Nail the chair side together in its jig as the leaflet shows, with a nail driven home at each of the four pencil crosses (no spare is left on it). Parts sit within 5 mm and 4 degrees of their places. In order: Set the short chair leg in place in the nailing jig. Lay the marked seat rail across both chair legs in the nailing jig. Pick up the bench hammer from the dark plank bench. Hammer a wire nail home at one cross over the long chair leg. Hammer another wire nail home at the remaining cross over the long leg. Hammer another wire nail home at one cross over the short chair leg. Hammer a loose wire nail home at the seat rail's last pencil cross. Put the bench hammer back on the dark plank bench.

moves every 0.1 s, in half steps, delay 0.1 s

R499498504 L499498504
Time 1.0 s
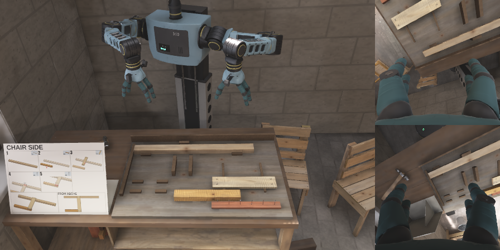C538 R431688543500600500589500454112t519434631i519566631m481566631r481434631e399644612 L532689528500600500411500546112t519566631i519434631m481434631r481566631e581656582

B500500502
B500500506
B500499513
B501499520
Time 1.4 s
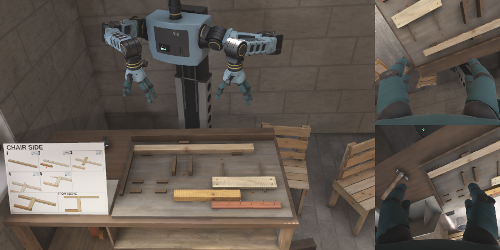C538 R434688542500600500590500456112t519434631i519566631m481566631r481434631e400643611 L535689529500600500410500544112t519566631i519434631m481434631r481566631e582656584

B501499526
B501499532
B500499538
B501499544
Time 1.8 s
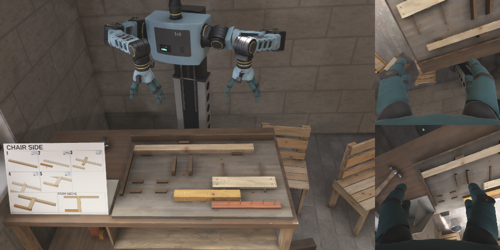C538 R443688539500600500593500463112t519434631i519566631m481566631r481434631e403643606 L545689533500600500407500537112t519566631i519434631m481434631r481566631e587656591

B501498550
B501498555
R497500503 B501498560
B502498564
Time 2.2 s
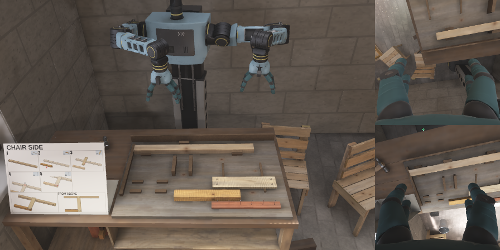C538 R465688534500600500598500481112t519434631i519566631m481566631r481434631e415644592 L566689547500600500402500519112t519566631i519434631m481434631r481566631e598656613

B502497568
B501497572
B501497575
B502497577
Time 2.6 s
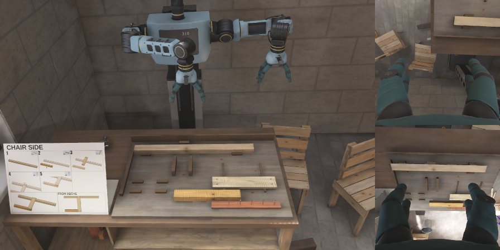C538 R489689533500600500600500499112t519434631i519566631m481566631r481434631e426644582 L585689565500600500400500501112t519566631i519434631m481434631r481566631e603656633

B502497580
B502497582
B502497583
B502497584
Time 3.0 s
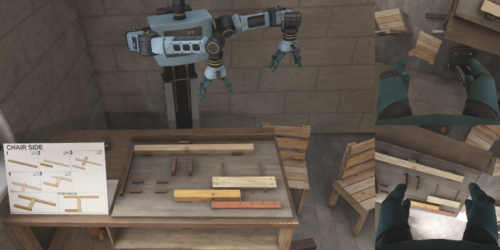C538 R519688539500600500597500524112t519434631i519566631m481566631r481434631e446644572 L605689594500600500403500476112t519566631i519434631m481434631r481566631e606656663

B502497585
B502497584
B502497583
L497498500 B502497582
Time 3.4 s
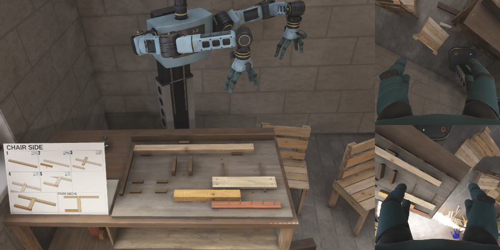C538 R551688555500600500586500551112t519434631i519566631m481566631r481434631e475644565 L618689632500600500414500449112t519566631i519434631m481434631r481566631e597656703

B502497580
B502498578
B502498576
B501497572
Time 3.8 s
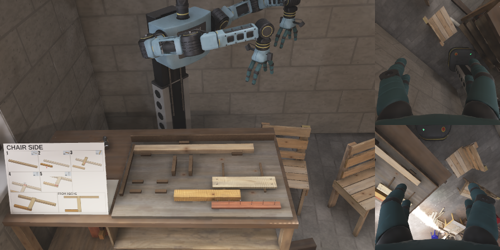C538 R571688573500600500574500568112t519434631i519566631m481566631r481434631e492644566 L620689662500600500426500432112t519566631i519434631m481434631r481566631e587656723

B501497568
B501498564
B502498560
B501498555
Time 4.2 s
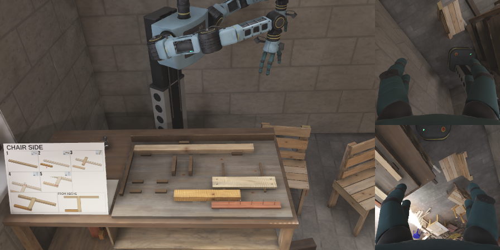C538 R586688593500600500558500581112t519434631i519566631m481566631r481434631e511644571 L616688690500600500442500419112t519566631i519434631m481434631r481566631e571656744

B501498550
B501498545
B501498539
B501499533
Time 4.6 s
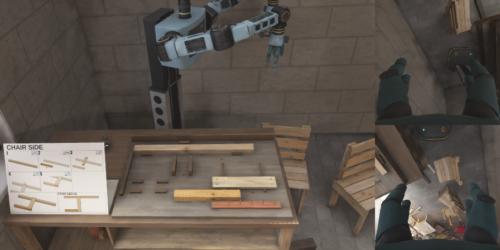C538 R595688610500600500546500589112t519434631i519566631m481566631r481434631e524644576 L610689710500600500454500411112t519566631i519434631m481434631r481566631e557656757

B501499526
B500499520
B500500514
B500500507
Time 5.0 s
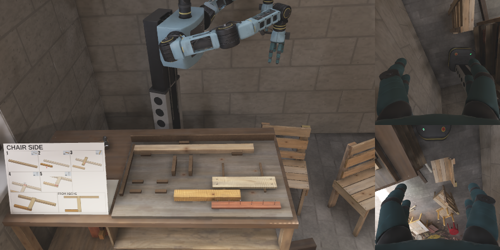C538 R598689618500600500539500592112t519434631i519566631m481566631r481434631e531644580 L606689720500600500461500408112t519566631i519434631m481434631r481566631e548656763

hold
hold
hold
hold
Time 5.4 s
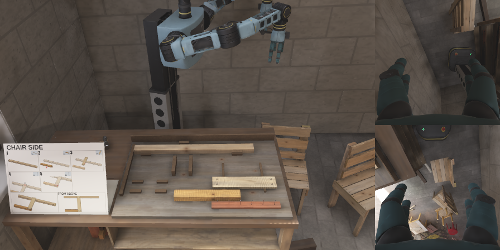C538 R598688619500600500538500592112t519434631i519566631m481566631r481434631e532644581 L605689721500600500462500408112t519566631i519434631m481434631r481566631e547656764

hold
hold
R496506499e502510504 L496506499e501504498
R497520497e502522504 L497518497e501518498
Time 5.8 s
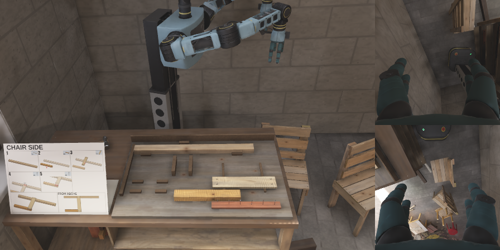C538 R598688619500600500538500592112t519434631i519566631m481566631r481434631e532644581 L605689721500600500462500408112t519566631i519434631m481434631r481566631e547656764

R497536497e502538504 L497534497e501534498
R497550497e502548504 L498550499e500546500
R496562499e502558501 L497562500e500554500
R496562499e502560501 L497562500e500556500
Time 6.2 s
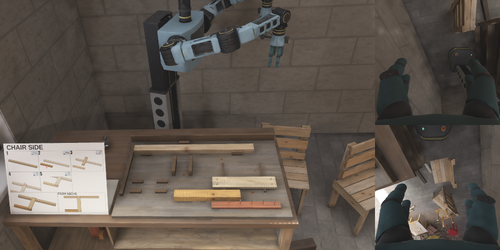C538 R598697619500600500538500592112t519434631i519566631m481566631r481434631e532652581 L605697721500600500462500408112t519566631i519434631m481434631r481566631e546664764

R496556499e502558504 L496554499e501554498
R496552499e502556504 L496552499e501552498
R496552499e502556504 L496552499e501552498
R496552499e502556504 L497552500e501552498
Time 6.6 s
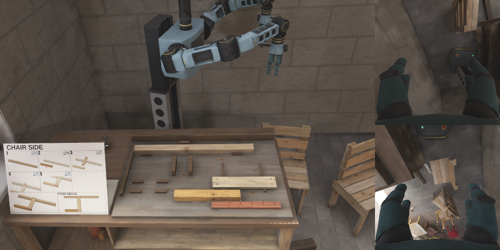C538 R598708619500600500538500592112t519434631i519566631m481566631r481434631e532662581 L605708721500600500462500408112t519566631i519434631m481434631r481566631e546674765

R497552497e502556504 L497552500e501552498
R497552497e502554504 L498550499e501552498
R497548497e500552506 L497546497e501548498
R496538499e501550508 L497538497e503544497
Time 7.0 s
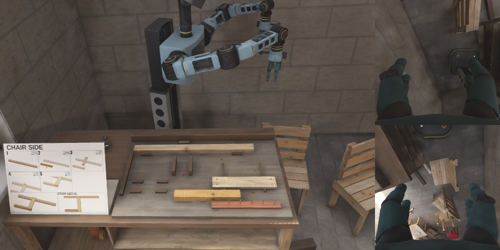C538 R598717619500600500538500592112t519434631i519566631m481566631r481434631e532671581 L605717721500600500462500408112t519566631i519434631m481434631r481566631e546684765

R497524500 L496524499e501530498
Le501512498
hold
hold
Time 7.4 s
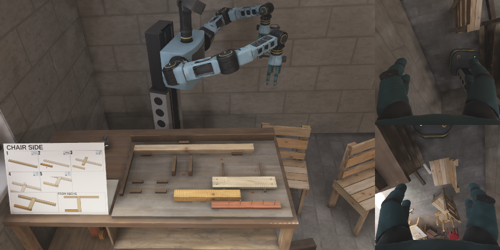C538 R598720619500600500538500592112t519434631i519566631m481566631r481434631e532675581 L605720721500600500462500408112t519566631i519434631m481434631r481566631e547687764

hold
hold
R499502483503498500500t500512500i500488500m500488500r500512500
R500504463
R503506426508496499500t500511500i500489500m500489500r500511500
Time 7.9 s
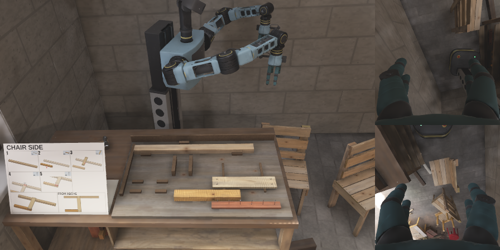C538 R598720619500600500538500593111t519437632i519564632m481564632r481436632e532675581 L605720721500600500462500408112t519566631i519434631m481434631r481566631e547687764

R505510396511492499500t500510499i500490499m500490499r500510499
R504514372514492499500t500511500i500490500m500490500r500510500
R499516362514490496500t500511500i500489500m500489500r500511500
R492518359514492496500t500501500i500499500m500499500r500501500
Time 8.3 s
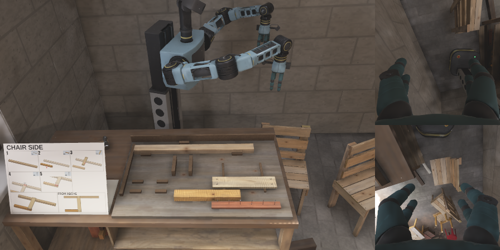C538 R600722603500600507534494594081t519452631i519549631m481549631r481451631e529678570 L605720721500600500462500408112t519566631i519434631m481434631r481566631e547687764

R486520359511492496500t500507500i500488500m500488500r500512500
R478520360508492497500t500504500i500496500m500496500r500504500
R472520360507492495500
R465518362507494495500t500505499i500493499m500493499r500507499
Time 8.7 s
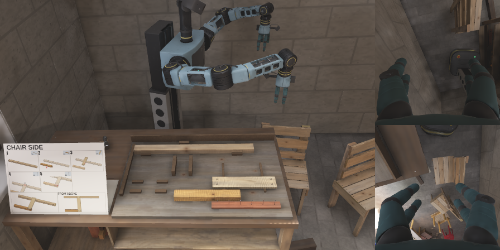C538 R598725578502599515529486595064t519460631i519540632m481540632r481460632e522681556 L605720721500600500462500408112t519566631i519434631m481434631r481566631e546688764

R458518364505494494500t500514498i500479497m500479497r500521497
R450516368504494495500t500504499i500494499m500494499r500506499
R443516370502496494500t500496500i500505500m500505500r500495500
R435516373501496496500
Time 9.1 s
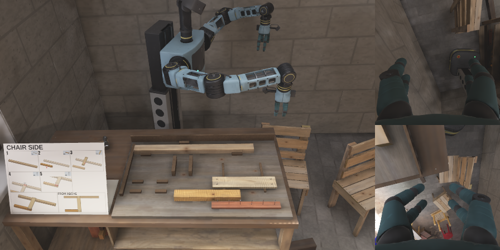C538 R592729553505598519524481595042t519470630i519528630m481528630r481472630e513685545 L605720721500600500462500408112t519566631i519434631m481434631r481566631e546688764

R431514375501496496500t500494501
R424514380500494497500
R420514384497494497500
R413516389497496497500
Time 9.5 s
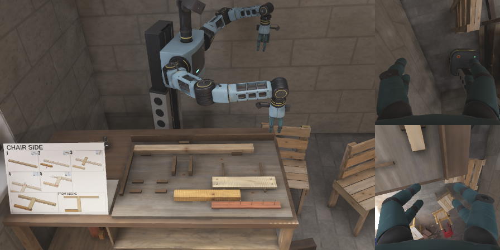C538 R580731531507598520521479595061t519461631i519538631m481538631r481462631e502687537 L605720720500600500462500408112t519566631i519434631m481434631r481566631e546688764

R409516391497496497500
R403516396494496498500
R399514400493496499500
R396514406493496499500
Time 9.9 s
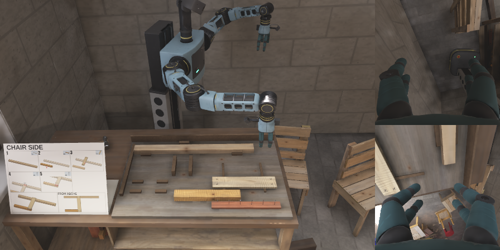C538 R563735508509598518517481597062t519461631i519539631m481539631r481461631e487689530 L605720720500600500462500408112t519566631i519434631m481434631r481566631e546688764

R391512409493496499500
R388514415493496502500
R386514418492494503500
R383514424492494503500
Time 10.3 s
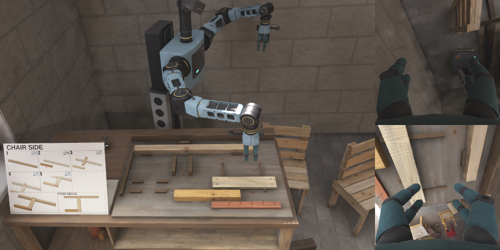C538 R546737494509599515515484598062t519461631i519539631m481539631r481461631e477691528 L605720720500600500462500408112t519566631i519434631m481434631r481566631e546688764

R380512428490494502500
R376512433489496504500
R373512436489496504500
R372514443489494507500
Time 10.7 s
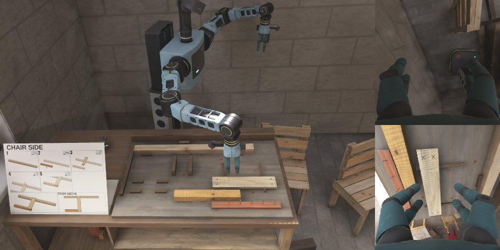C538 R522740479506599509512490599062t519461631i519539631m481539631r481461631e462692527 L605720720500600500462500408112t519566631i519434631m481434631r481566631e547688764

R371514448489494507500
R373512455489494509500
R379510460491494508500
R405508469492496506500
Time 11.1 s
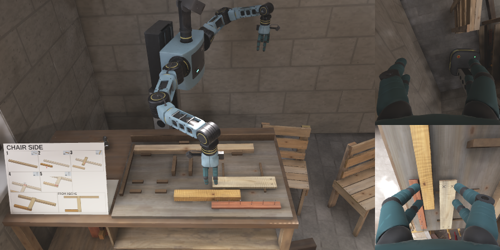C538 R502742470503600504509496600062t519461631i519539631m481539631r481461631e453693529 L605720720500600500462500408112t519566631i519434631m481434631r481566631e547687764

R433506480493498505500
R465502489
R485500495
hold
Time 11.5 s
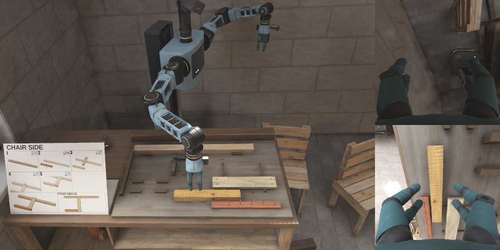C538 R488744465500600500507500600062t519461631i519539631m481539631r481461631e448694530 L605720720500600500462500408112t519566631i519434631m481434631r481566631e547687764

hold
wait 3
R499498504
hold
R497498503
